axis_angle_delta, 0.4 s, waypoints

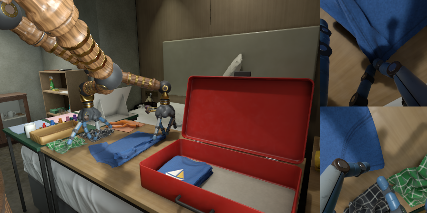R 410 401 68, 0 0 -100, -32 95 0, 27, tips 0 -23 179, 146 0 157, 0 23 179, -146 0 158. L 804 197 50, -1 0 -100, -31 95 0, 0, tips 0 11 182, 123 0 175, 0 -7 182, -116 0 177. Base. Camera 54 -756 502, 58 78 -23, 79 -61 -4

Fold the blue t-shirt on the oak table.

right position: 0.0 0.0 0.0; rotation: -0.11 0.30 -0.95 0.5; gripper: 2.8; thumb: 0.0 -0.1 0.1; index: 0.0 0.0 0.0; middle: 0.0 0.0 0.0; ring: 0.0 0.0 0.1
left position: 0.3 -0.7 -0.7; rotation: 0.10 -0.92 0.37 0.1; gripper: 0.0; thumb: 0.0 -2.0 -1.2; index: 0.6 0.0 -0.5; middle: 0.0 2.5 -1.4; ring: 0.0 0.0 0.0
